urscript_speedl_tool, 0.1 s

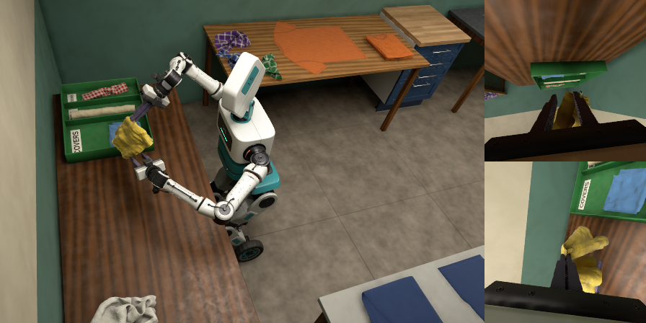R -335 1200 1268, -64 71 -29, 65 70 30, 2. L -323 1403 1215, -53 37 76, -82 0 -57, 42. Base. Camera 1606, 9 74 66, 99 -12 0

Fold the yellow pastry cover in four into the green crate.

speedl(in_tool([0.000, 0.000, 0.000, 0.00, 0.00, 0.00]), a=5) # right
rq_move(255) # right
speedl(in_tool([0.000, 0.000, 0.000, 0.00, 0.00, 0.00]), a=5) # left
rq_move(172) # left
set_base([0.000, 0.000, 0.00])
